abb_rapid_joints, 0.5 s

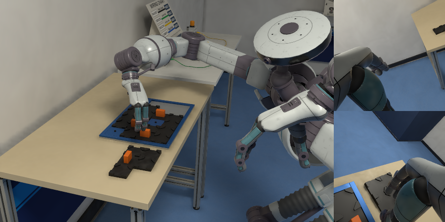R joints 136 45 -91 103 126 -70 -52, 672 -68 105, 1 0 -100, -26 96 0, 37, tips 21 29 153, 30 86 154, 6 87 154. L joints -36 68 129 131 110 -101 24, 329 503 306, 0 0 -100, -100 0 0, 119, tips 21 14 152, 30 -130 154, 6 -130 154. Torso joints 283. Base. Camera 574 1221 761, 0 -91 -42, -100 0 2
T_ROB_R: MoveAbsJ [136.0,45.3,-91.3,102.6,126.1,-69.5,-52.0], vmax, fine, tool0;
T_ROB_R: g_MoveTo 37.0;
T_ROB_R: Set_thumb [21.5,29.3,153.3];
T_ROB_R: Set_index [30.1,86.5,154.5];
T_ROB_R: Set_middle [5.6,86.8,154.4];
T_ROB_L: MoveAbsJ [-36.2,68.0,129.5,131.2,109.7,-101.1,23.6], vmax, fine, tool0;
T_ROB_L: g_MoveTo 119.0;
T_ROB_L: Set_thumb [21.4,13.5,151.9];
T_ROB_L: Set_index [29.9,-129.6,153.6];
T_ROB_L: Set_middle [5.8,-130.1,154.5];
Set_torso [282.9];
Set_base [0.0,0.0,0.0];

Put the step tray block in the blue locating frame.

T_ROB_R: MoveAbsJ [132.5,30.7,-88.6,88.1,132.0,-87.5,-79.0], vmax, fine, tool0;
T_ROB_R: Set_thumb [21.6,28.6,153.3];
T_ROB_R: Set_index [30.1,86.5,154.4];
T_ROB_R: Set_middle [5.6,86.9,154.3];
T_ROB_L: MoveAbsJ [-36.3,67.6,128.8,131.5,109.6,-100.6,23.4], vmax, fine, tool0;
Set_torso [286.8];
Set_base [0.0,-0.2,0.0];
